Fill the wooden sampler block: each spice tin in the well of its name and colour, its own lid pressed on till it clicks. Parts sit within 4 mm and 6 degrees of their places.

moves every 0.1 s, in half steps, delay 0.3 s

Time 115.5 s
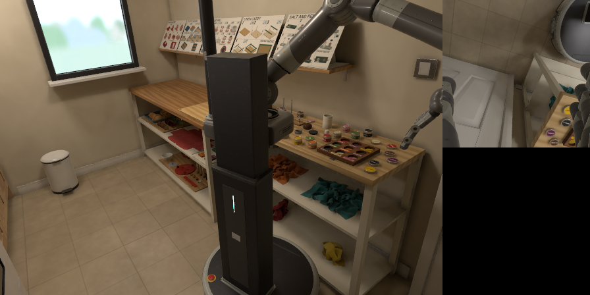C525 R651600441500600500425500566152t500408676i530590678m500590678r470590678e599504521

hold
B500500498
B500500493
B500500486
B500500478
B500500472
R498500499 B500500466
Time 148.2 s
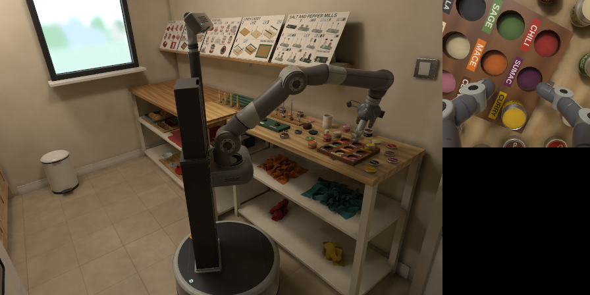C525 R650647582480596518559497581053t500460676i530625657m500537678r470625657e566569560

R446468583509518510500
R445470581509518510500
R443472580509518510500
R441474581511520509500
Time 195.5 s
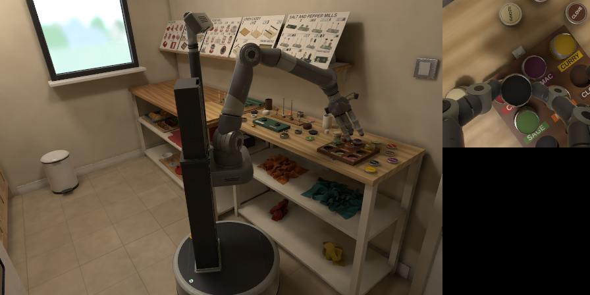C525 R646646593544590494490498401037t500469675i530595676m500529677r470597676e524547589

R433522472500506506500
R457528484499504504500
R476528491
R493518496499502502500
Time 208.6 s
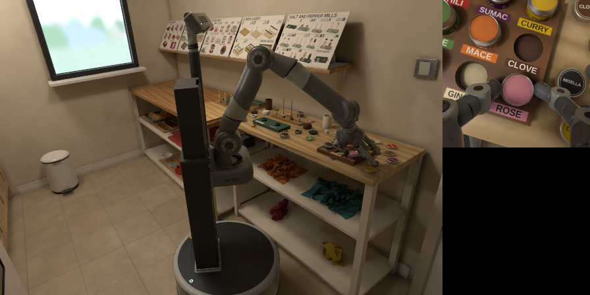C525 R638658552535586536575497434042t500468675i530595676m500533678r470601674e536547560

Rt500489501i500516489r500512491
R499504502t500491501i500513490r500509492
R499500502t500500501r500507493
R499496502t500504500i500504496r500505496
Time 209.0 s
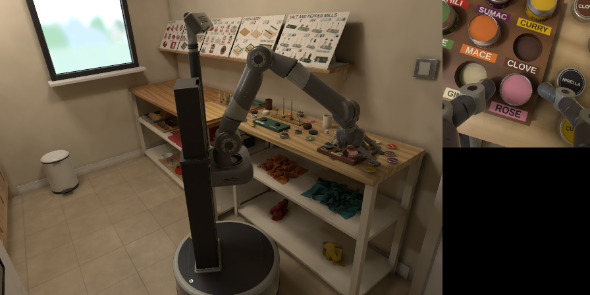C525 R638658552535586536575498434057t500459675i530611668m500539678r470614666e536548560

R500488500t500505500
R500480500
R500470508498498501500i500501499
R502464520495496504500
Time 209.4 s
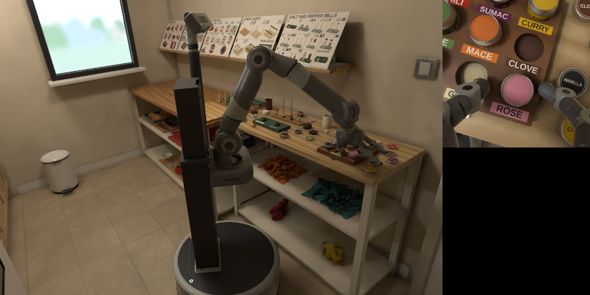C525 R638658552535586536575497434063t500454676i530623658m500540678r470623658e536547560

R507466542494492506500
R507472565492490507500
R511482584490486507500
R511490599486482510500
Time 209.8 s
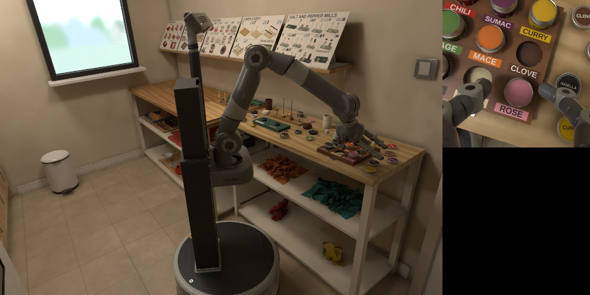C525 R638651556533588535576497436060t500456676i530624657m500540678r470625657e532546562

R513498603485482511500
R511500603484482509500
R511498603484482509500
R511500603484482509500
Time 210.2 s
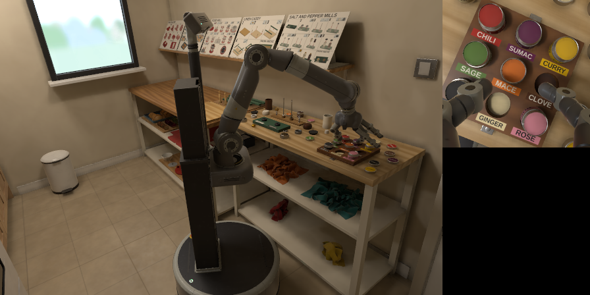C525 R640648572524592531583497444060t500456676i530624657m500540678r470624657e533546567

R513500603485482507500
R512500601485482507500
R509504591487486506500e526528553
R507508577490490503500e520524546
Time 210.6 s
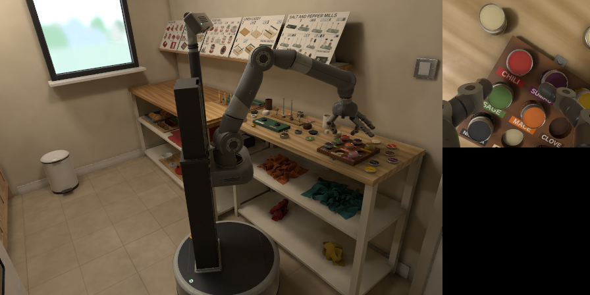C525 R642648598513597520590497458060t500456676i530624657m500540678r470624657e540551579

R504512555494492502500e516520531
R504514534
R503510516500498500500
hold
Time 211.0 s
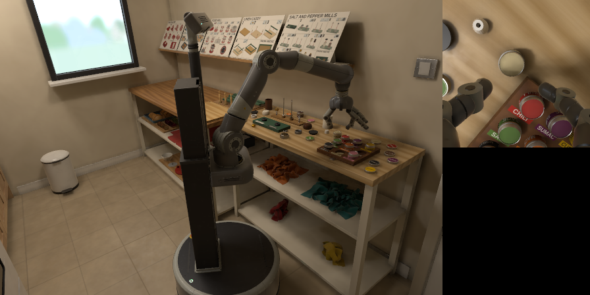C525 R644649617507599512594497467060t500456676i530624657m500540678r470624657e546557589

hold
R500500500500500500500
R500502500
R500512500
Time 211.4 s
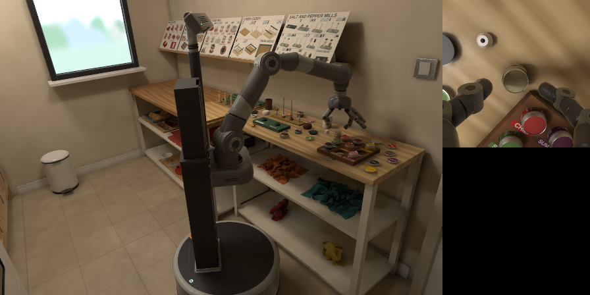C525 R644651620507599512595497469060t500456676i530624657m500540678r470624657e546558590

R500524500
R500534500
R500534500
R500526500
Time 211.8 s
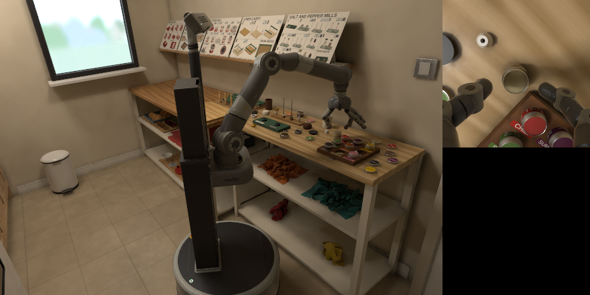C525 R644653620507599512595497469060t500456676i530624657m500540678r470624657e547559590

R499518498
R499510498
hold
hold
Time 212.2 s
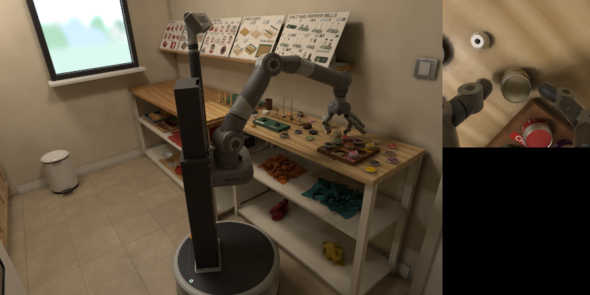C525 R645659620507599512595497469060t500456676i530624657m500540678r470624657e548560591

hold
Rt500509500m500492500
Rt500512500m500489500
Rt500508500m500494500
Rt500511497i500498502m500485496r500499501
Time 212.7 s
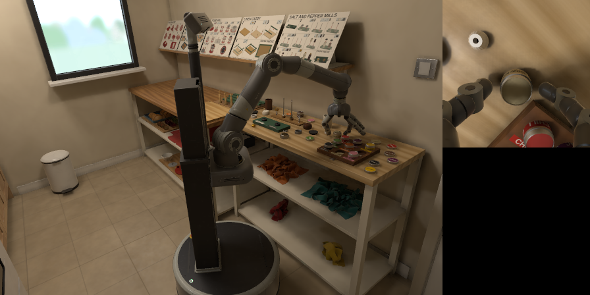C525 R644660620507599512595497469060t500457676i530624657m500540678r470624657e548560591

Rt500504500i500501500m500498501r500500499
Rt500510498i500498502m500487497r500499501
Rt500523492i500493506m500467487r500496503
Rt500533486m500452475r500494505
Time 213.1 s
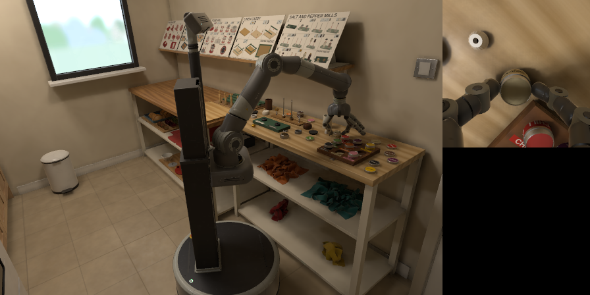C525 R644660620507599512595497469040t500467676i530624657m500530677r470624658e548560591

R500496500t500528489i500492506m500458481r500492506
R500486500t500526491i500492506m500461483r500492506
R499472496t500524492i500492506m500463485r500492506
R498460492498500501500t500523492i500492505m500465486r500492505
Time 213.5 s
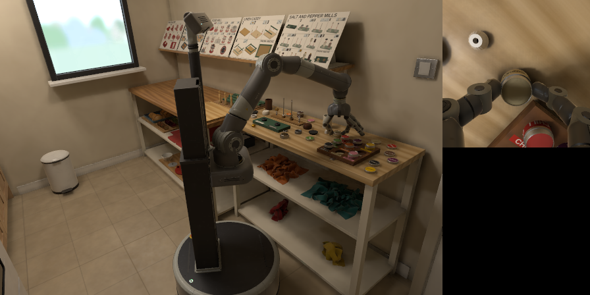C525 R644660620507599512595497469036t500469675i530617663m500529677r470617663e548560591

R494454479t500522493i500492505m500466487r500492505
R488452460496500501500t500521493i500492505m500467487r500493504
R482456432496500501500i500492505m500468488r500493504
R475474411495500504500t500520494i500493504r500494503
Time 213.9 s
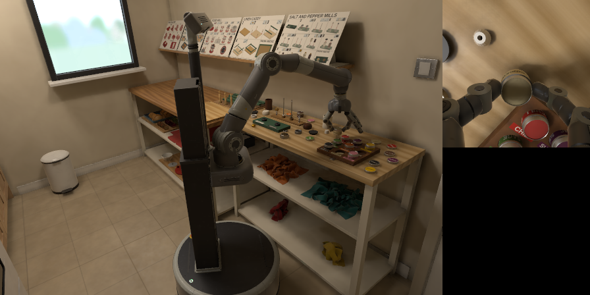C525 R644653619507599511595497469037t500469675i530608669m500529677r470608670e547558590

R472490400493500504500
R470496396492500502500m500469488r500496502
R469498397492500502500r500496502
R469502397493500504500t500520494i500499500
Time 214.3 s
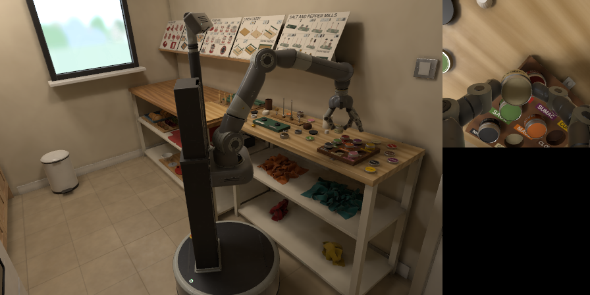C525 R639646599506600507595497469037t500469675i530599675m500529677r470600674e540552582

R473508404495500504500m500470489
R477516417494500502500
R482522441494500502500t500519494i500497501r500498500
R490530466
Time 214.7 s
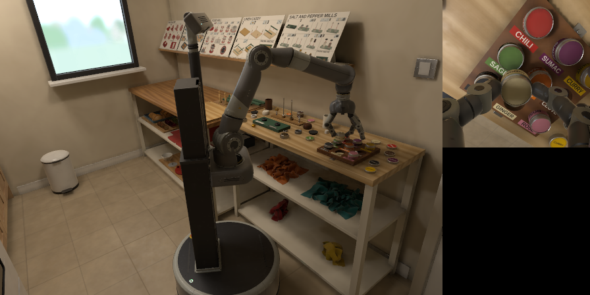C525 R632646577504600503595497469037t500469675i530597675m500529677r470596676e535548575

R495524483
R498510494
R499502498
hold
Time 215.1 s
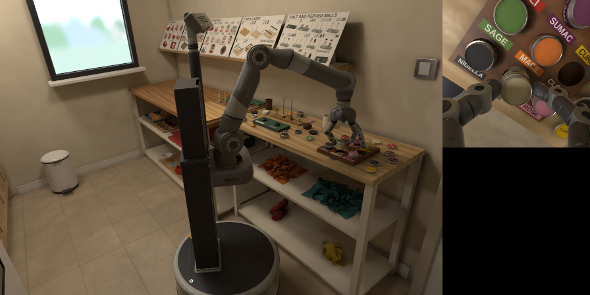C525 R629652567503600500595497469037t500469675i530595676m500529677r470594676e535548573

hold
hold
R501506502
R501512502
R500514500
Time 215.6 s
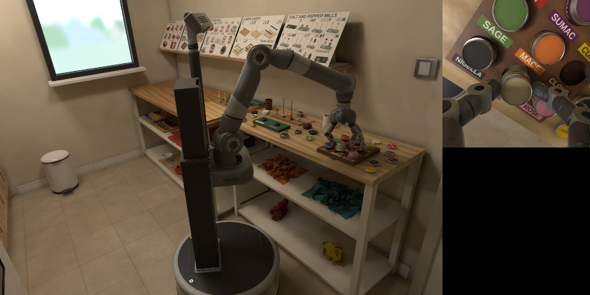C525 R629652567503600500595497469037t500469675i530595676m500529677r470594676e535548573

R500510500
hold
R501502502
R501504502
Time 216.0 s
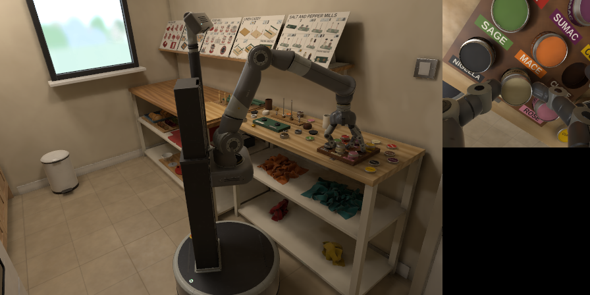C525 R629655567503600500595497469037t500469675i530595676m500529677r470594676e536548573

R501506502
R499508498506500498500
R498510494513500496500
R498510492515500495500
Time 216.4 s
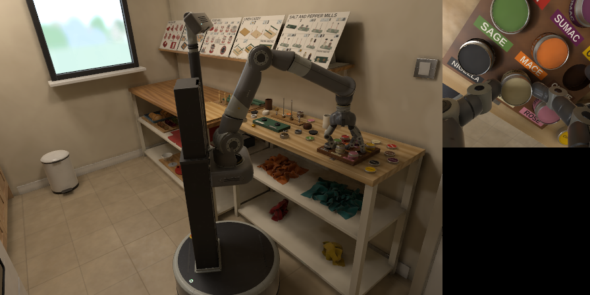C525 R629656568503600500595497469037t500469675i530595676m500529677r470594676e536548573

R498510494513500496500
R499506498510500497500
hold
hold
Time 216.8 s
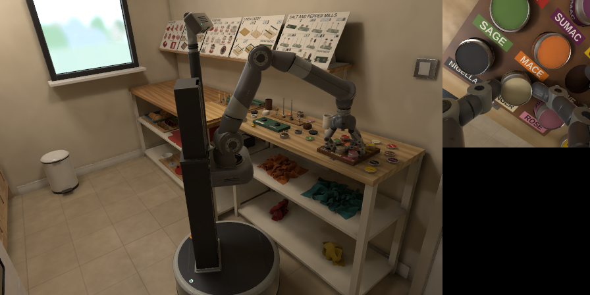C525 R629658567506599509595497469037t500469675i530595676m500529677r470594676e536548571

Rt500514496m500477492
Rt500505499m500492498
Rt500499500m500501500
Rt500498500m500502500
Rt500496500m500502500
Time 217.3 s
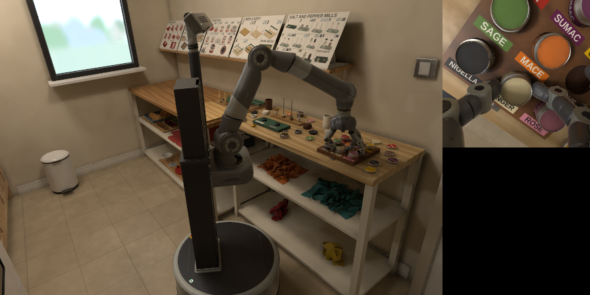C525 R629658567506599512595498469037t500469675i530595676m500529677r470594676e536548570

Rt500495500m500503500
Rt500489501i500515492m500508500r500514493
Rt500487501i500517491r500520489
Rt500487501i500517490
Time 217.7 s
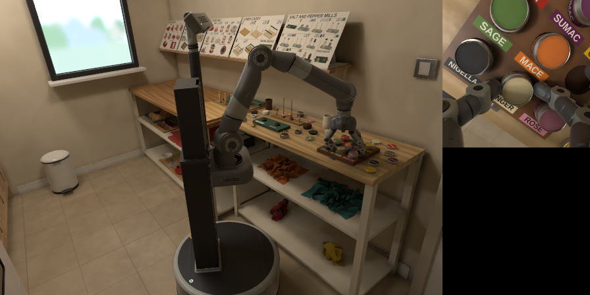C525 R629658567506599512595498469043t500467675i530595676m500533678r470594676e536548570

Rt500489500i500516489r500515490
Rt500492500i500513490r500511491
Ri500509492r500509493
R498500499r500506495
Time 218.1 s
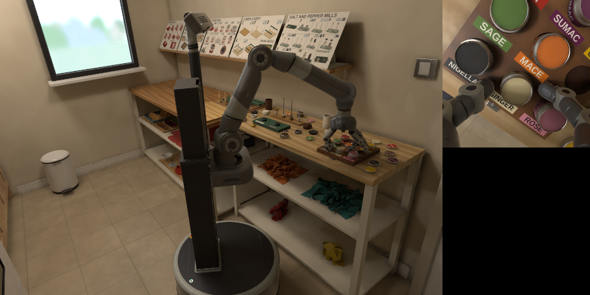C525 R629658567506599512595498469060t500457676i530612667m500540678r470613666e536548570

R498494499t500499501i500505496
R500486500t500501501i500505496
R501476502t500505500
R499468504t500505500
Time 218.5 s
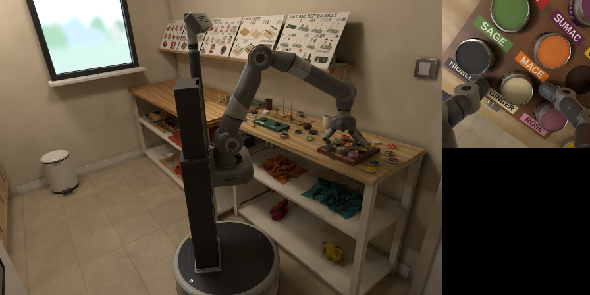C525 R629658566506599512595498469066t500451676i530620661m500540678r470624657e535548570

R499460511
R498456521t500503500
R498470528
R497486526t500501500
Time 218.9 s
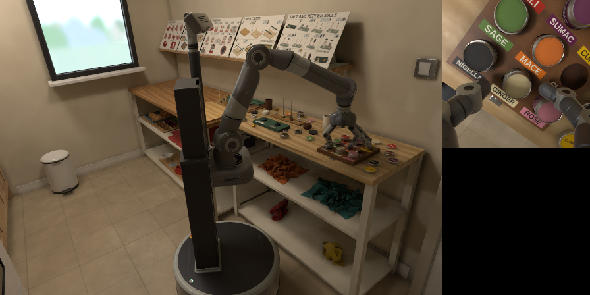C525 R629652567507599512595497469062t500455676i530624657m500540678r470624657e534547569

R500496515
hold
hold
hold
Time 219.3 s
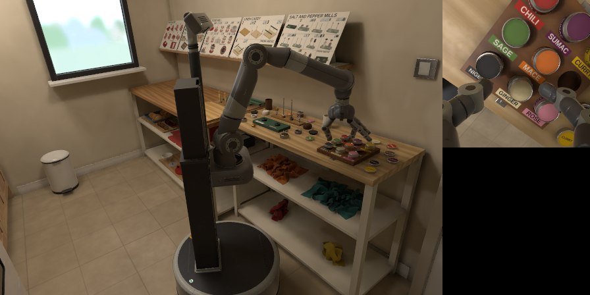C525 R629646573507599512595497469060t500457676i530624657m500541678r470624657e531546570

Rt500504500i500489509m500496500r500488510
Ri500480515r500478516
Rt500504500i500483512r500481513
Ri500479513r500478513
Ri500476512r500476511
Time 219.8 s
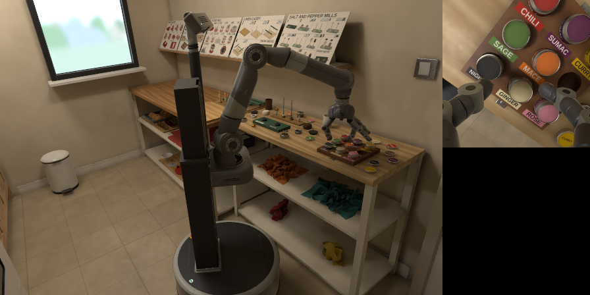C525 R629647573507599512595497469059t500457676i530622659m500540678r470622659e531546570

Ri500475511r500475510
Ri500482507r500474508
Ri500487503r500474506
Ri500491502r500474504
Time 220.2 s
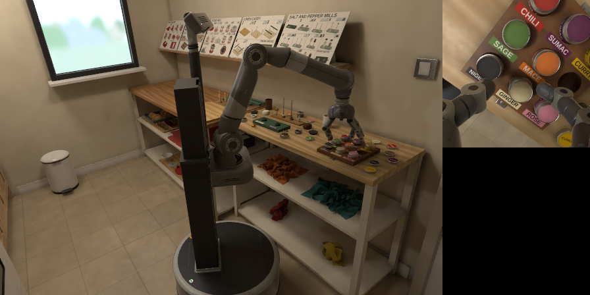C525 R629647573507599512595497469053t500461676i530592679m500537678r470590679e531546570

Ri500492501r500474502
Ri500491501r500474500
Ri500492500r500474499
R499500502i500492500r500474497
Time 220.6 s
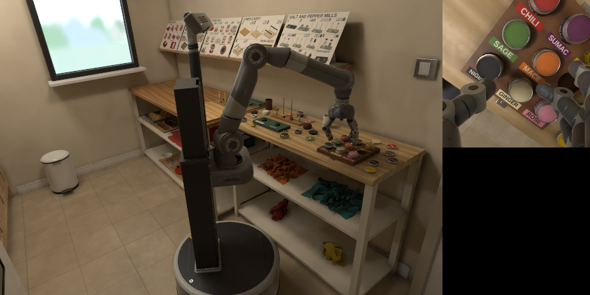C525 R629647573507599512595497469052t500461676i530574684m500537678r470558686e531546570

R499498509i500493499r500475495
R498498520501500498500i500492499r500475493
R497496532503500497500i500492499r500476491
R497494545506502498500i500492499r500479491
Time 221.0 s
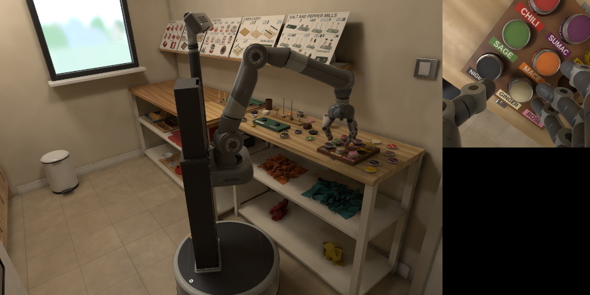C525 R629647573507599512595497469053t500461676i530564684m500537678r470526685e531546570

R496494562510502497500i500492498r500484491
R494492575511500495500i500493498r500489492
R493492588513500494500i500493498r500493493
R495496600515500493500i500493497r500495493
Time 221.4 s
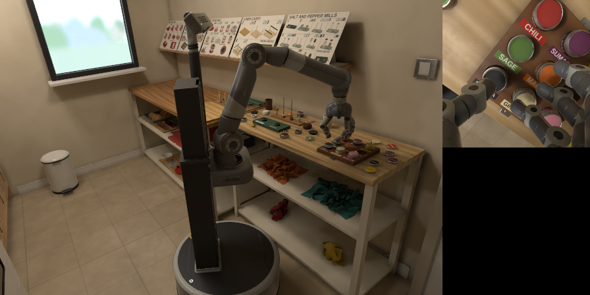C525 R628646582508599515595497468053t500461676i530554683m500537678r470497675e528545571

R495502606515502493500i500493497r500495493
R493502607517500493500i500495498r500496493
R492502605517500493500r500496493e491498519
R490502603517500493500r500496493
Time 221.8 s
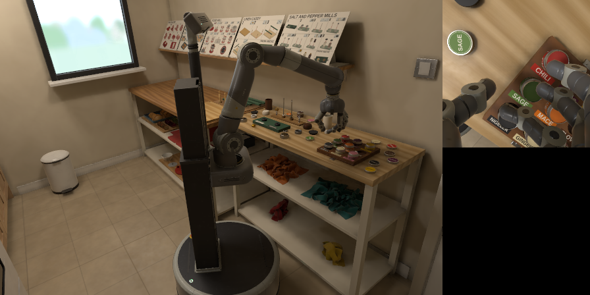C525 R627644602513596524594496467053t500461676i530544680m500537678r470487665e526544573

R488502606517498493500r500496493
R488502604517500495500r500497493
R488502604515500495500r500497493
R488504604515498493500r500498493
